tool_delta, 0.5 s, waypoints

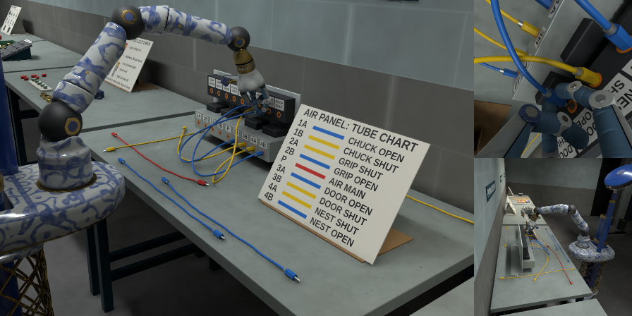R 79 416 1524, 29 94 18, 76 -34 55, 19, tips 0 28 101, 14 3 145, -9 -1 142. Base. Camera 609, 1 36 93, 100 -2 0

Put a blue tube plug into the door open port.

R500504501499499500485t500500501i482495490m518500490 B500500500
